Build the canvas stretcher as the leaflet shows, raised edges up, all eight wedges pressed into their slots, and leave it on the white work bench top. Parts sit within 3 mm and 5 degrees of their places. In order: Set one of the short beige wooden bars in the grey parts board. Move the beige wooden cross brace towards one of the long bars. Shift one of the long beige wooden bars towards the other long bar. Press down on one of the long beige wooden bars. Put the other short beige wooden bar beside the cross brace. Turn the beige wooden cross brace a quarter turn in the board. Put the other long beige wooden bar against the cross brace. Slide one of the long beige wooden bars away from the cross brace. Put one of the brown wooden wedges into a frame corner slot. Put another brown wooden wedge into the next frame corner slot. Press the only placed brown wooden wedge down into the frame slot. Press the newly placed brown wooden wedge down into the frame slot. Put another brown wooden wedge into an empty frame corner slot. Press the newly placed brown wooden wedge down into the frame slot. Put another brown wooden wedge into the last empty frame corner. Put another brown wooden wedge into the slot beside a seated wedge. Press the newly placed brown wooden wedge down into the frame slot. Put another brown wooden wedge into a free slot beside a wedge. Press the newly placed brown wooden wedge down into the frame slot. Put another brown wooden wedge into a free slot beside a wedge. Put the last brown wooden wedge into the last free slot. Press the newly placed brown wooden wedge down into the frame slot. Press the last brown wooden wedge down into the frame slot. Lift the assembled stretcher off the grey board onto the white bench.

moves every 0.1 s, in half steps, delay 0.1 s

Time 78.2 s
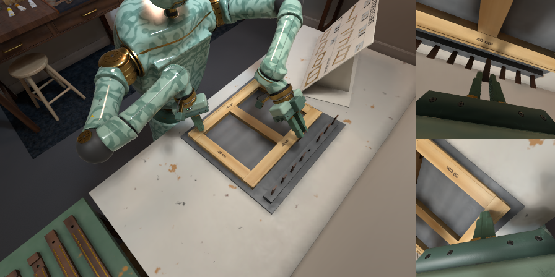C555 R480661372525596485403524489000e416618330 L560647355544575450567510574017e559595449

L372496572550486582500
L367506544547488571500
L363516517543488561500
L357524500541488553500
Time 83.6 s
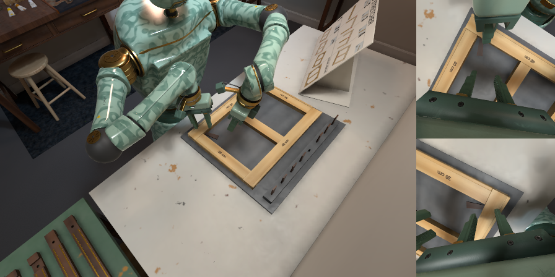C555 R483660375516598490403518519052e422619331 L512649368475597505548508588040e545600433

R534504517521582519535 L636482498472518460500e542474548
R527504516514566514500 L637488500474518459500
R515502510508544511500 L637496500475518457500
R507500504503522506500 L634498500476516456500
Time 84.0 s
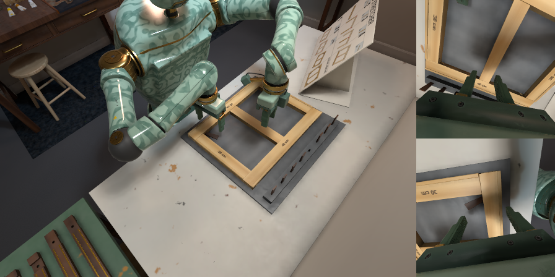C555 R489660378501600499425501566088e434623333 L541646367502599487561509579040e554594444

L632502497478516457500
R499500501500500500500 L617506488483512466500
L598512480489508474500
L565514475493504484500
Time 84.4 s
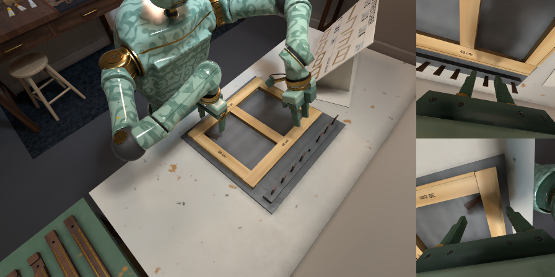C555 R490660378499600500429499571088e436623334 L566647365526592471570503572040e561593452

L536514479
L514508486
hold
hold
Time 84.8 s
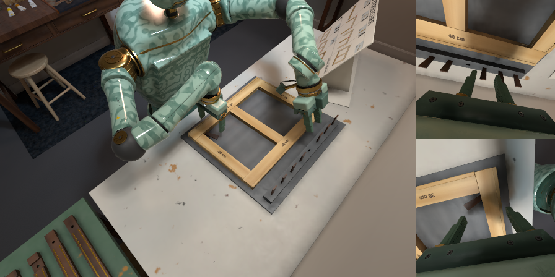C555 R490661378499600500429499570088e437623334 L574650361529591469571501571040e560597450

hold
hold
R500498500500500500503 L503502497492500491500
R500500500 L507508493480500480500
R500508500 L514514489468500464500
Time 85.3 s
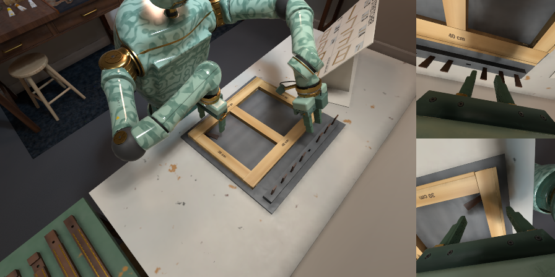C555 R490660378499600500429499570091e437623334 L574650361531589467571501571040e561597451

R499518499501500499500 L516518485458500454500e522522526
R499522499 L513518482455502454500
R499524499 L510516482461502463500
R499522501 L509512486475502477500
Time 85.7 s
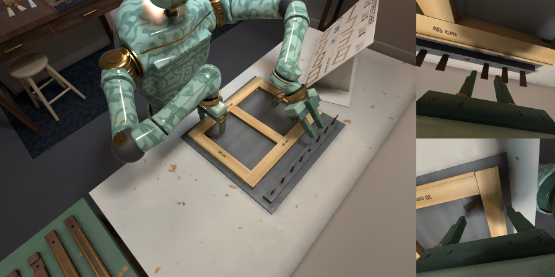C555 R490664377500600500429499570091e435625334 L577653358553566446571500571040e565601455

R499518501 L506508492489502489500
R494510500
R489502500 L503500500499500499460
R483498494
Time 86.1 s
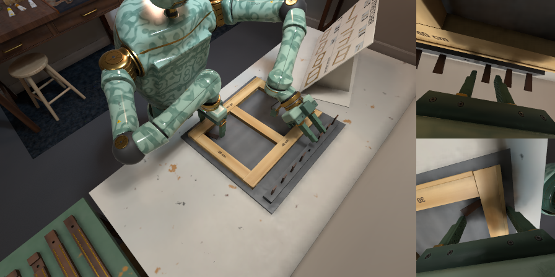C555 R489667377500600500429499570091e435628334 L578656355559553439572501570040e566604455

R480498489
R480498486 L499498501
R480498486
R480496486 L499488501
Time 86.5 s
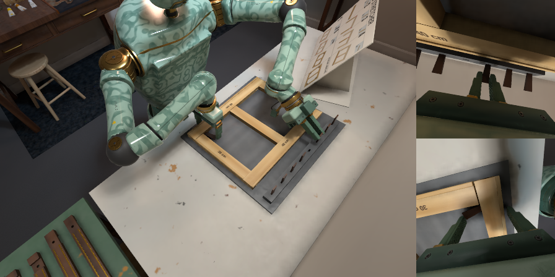C555 R486667375500600501429499570091e430628333 L578656355559553439572501570016e566604455

R483496486 L497476500499498501500
R490498487 L493462501496494510500
R499498490500500500491 L483458503489486520500
L467468504477474539500
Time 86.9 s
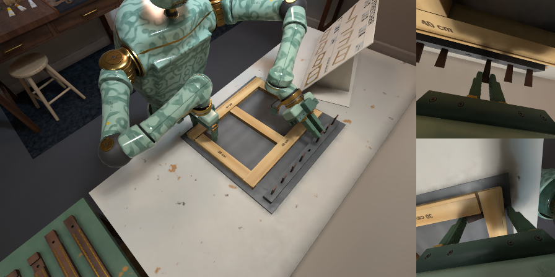C555 R483667372500600501429499570091e426627332 L578651355559553439570504571016e565602456

R501498499500500500474 L452480505467460555500
R500498500 L445490507463452565500
L442494507461448566500e497508491
R500496503 L442494507463446568500e496504490
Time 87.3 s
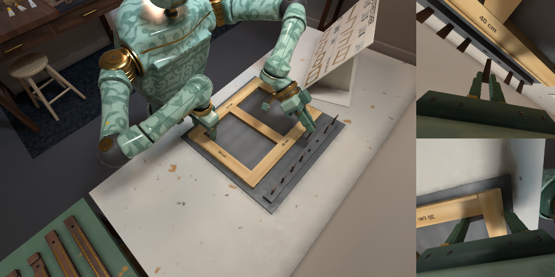C555 R483667372500600501429499570074e425627332 L569647357553562442542541581016e566603456

L441492508465444568500e497510491
R499498501500500500500 L442492509468440565500e497520489
L445492509473442561500e496520487
L455496505480454548500e494508489
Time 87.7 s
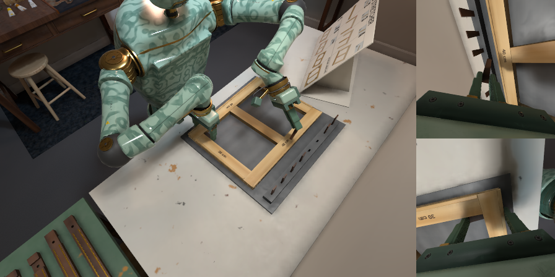C555 R483667372500600500429500571074e426627332 L557645358543571445482567572016e565605454

L470496504486468531500e493494490
L484496501493482515500e496492496
hold
hold
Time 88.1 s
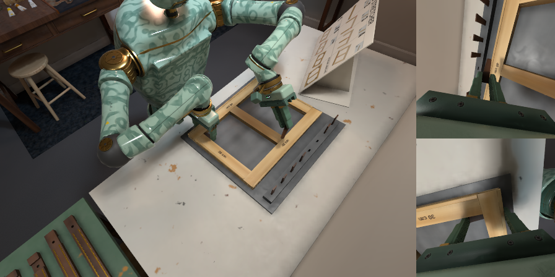C555 R483667372500600500429500571074e425627332 L551645359538576447448565556016e564605452

hold
hold
R500498503500500500510
R500498503500500500509
R499498501
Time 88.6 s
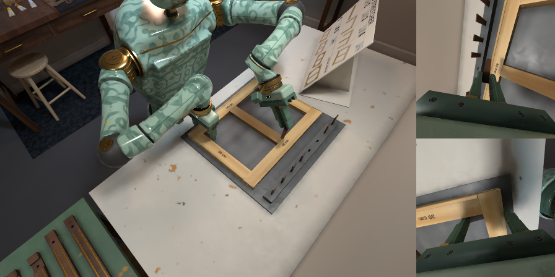C555 R483667372500600500429500571076e425627332 L551645359538576447448564556016e564605452

hold
R499490501
R499468501
R501454499500498500500
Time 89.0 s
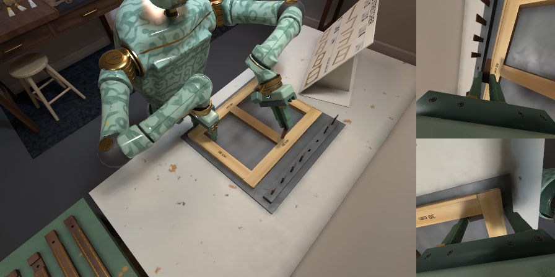C555 R483666372500600500429500571083e426627332 L551645359538576448448564556016e564605452

R509458492501494501500
R521472479504484501500
R543480455507466499500
R563486436509450497460
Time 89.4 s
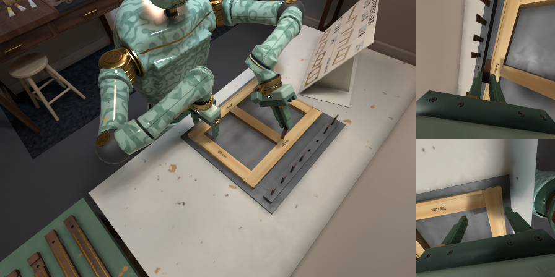C555 R485658370499600502425498567083e427621332 L551644359538576447448565556016e564605452

R573492423510442496460
R580498419511438494460 L494500500497496506500
R581500414511436492460 L479504493493484515500
R581500414511436489468 L458512483490468530500
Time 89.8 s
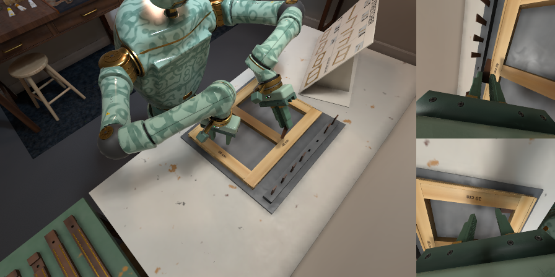C555 R499656355499599510406496532032e432616333 L550645359537576447447564555016e564605451

R581500414511436489500 L434520470484448547500e468514453
R579502417510438487500 L417526461480434556500e457522442
R570508429507446487500 L410526460481426561500e450522440
R553512443506458489500 L408528461484424561500e448528444
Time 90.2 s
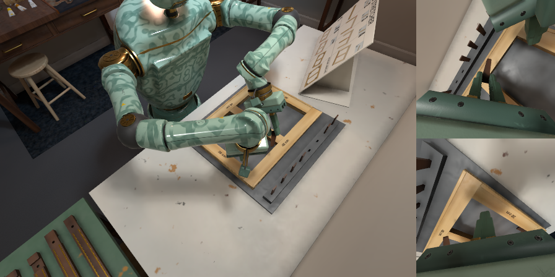C555 R516656337500598520401502487000e446611338 L538648353530582451415546525016e557609442

R531516466503474492500 L410528462484424558500e445524447
R514516486499488496500 L424534468488434548500e452526457
R504510496 L448540478493456532500
L472544488496476518500
